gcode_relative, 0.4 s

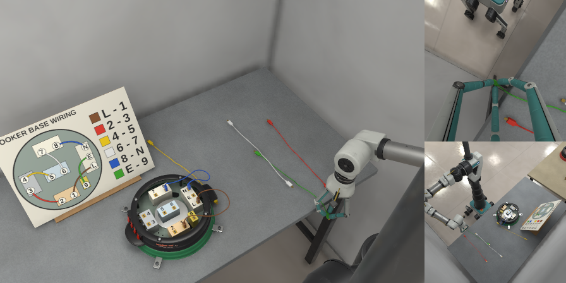R 313 -467 -22, -2 0 -100, 100 0 -2, 10, tips 0 -11 200, 11 7 200, -10 6 200. Base. Camera -43 218 1127, 54 -34 -77, -52 -85 1

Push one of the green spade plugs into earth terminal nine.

G91 G1 X3.4 Y0.4 Z-1.5 A-0.1 B-3.7 C-0.1 S7.0
M100 (index) -0.1 -0.8 -1.0
M100 (middle) 1.4 -0.6 -0.5
